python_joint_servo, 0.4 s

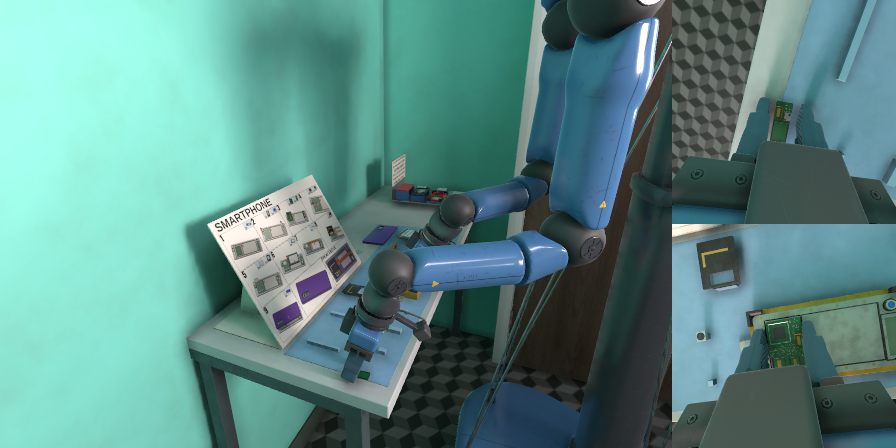R joints -55 -2 95 -28 -76 61, 402 59 825, 54 -3 -84, -6 -100 0, 37. L joints 32 -6 99 10 -76 -30, 423 387 798, 33 1 -94, 4 -100 0, 30. Torso joints 731. Base. Camera 210 917 1309, 37 -85 -36, -92 -38 -5
right.servo_j([-0.953, -0.026, 1.653, -0.495, -1.327, 1.062])
right.gripper.move(0.037)
left.servo_j([0.560, -0.103, 1.721, 0.169, -1.328, -0.531])
left.gripper.move(0.030)
torso.move(0.731)
base.move(0.000, 0.000, 0.000)

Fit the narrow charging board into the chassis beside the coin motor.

right.servo_j([-0.953, -0.024, 1.650, -0.495, -1.327, 1.063])
right.gripper.move(0.052)
left.servo_j([0.562, -0.101, 1.712, 0.172, -1.322, -0.535])
left.gripper.move(0.013)
